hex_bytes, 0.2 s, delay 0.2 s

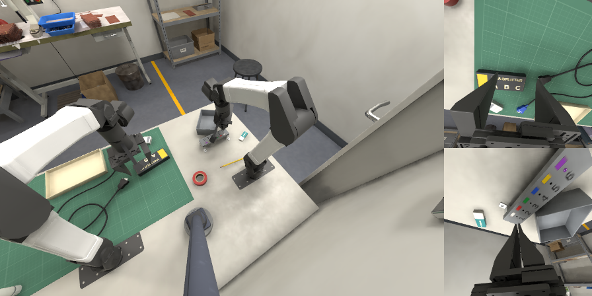R 6 561 470, 8 93 37, -98 0 20, 3. L -309 521 244, 0 100 -6, -82 -4 -58, 75. Camera 632, 0 84 54, 100 0 0

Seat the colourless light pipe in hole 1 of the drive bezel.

8158048277CC7E9816FAF800800800800800800000
